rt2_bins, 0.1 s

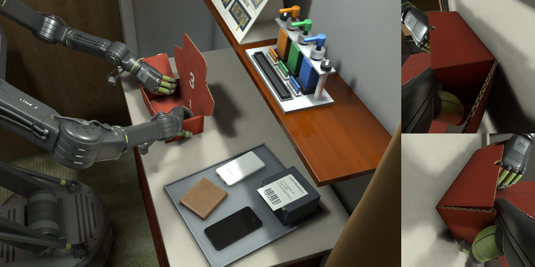R 587 -154 821, 65 8 -76, -12 99 0, 11, tips 16 32 123, 21 59 125, 4 58 124, -13 56 121, -27 55 109. L 576 46 833, 81 7 -58, -9 100 0, 0, tips 16 -36 125, 21 -49 125, 4 -50 124, -13 -49 121, -27 -50 109. Base. Camera 351 -1050 1781, 21 66 -72, 96 -29 1

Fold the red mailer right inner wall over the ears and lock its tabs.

0 128 128 131 128 128 128 254 128 128 128 128 128 128 128 128 128 128 128 128 128 128 128 128 128 128 128 128 128 254 128 128 128 128 128 128 128 128 128 128 128 128 128 128 128 128 128 128
